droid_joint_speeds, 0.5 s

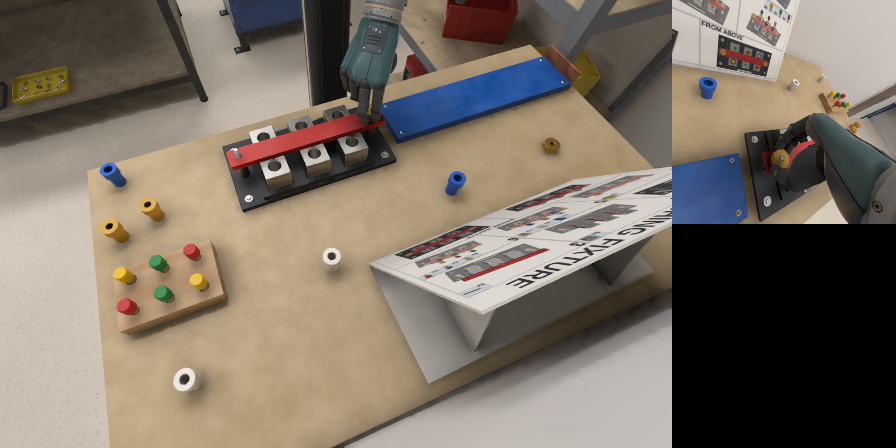R joints 93 42 -107 117 52 -93 121, 513 -141 931, 1 1 -100, 75 -66 0, 22, tips 16 27 124, 23 63 125, 7 65 125, -11 43 56, -22 42 51. Torso joints 702. Base. Camera 920 -376 1386, -43 17 -89, 37 93 0

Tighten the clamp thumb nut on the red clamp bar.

[-0.23, -0.36, 0.33, -0.67, 0.71, -0.72, 1.32, 0.93, -0.002, 0.001, 0.001, 0.000, 0.000, 0.000, 0.000, 0.000, 0.000, 0.000, 0.000, 0.000, 0.000, 0.000, 0.000, 0.000, 0.000, 0.000, 0.000]
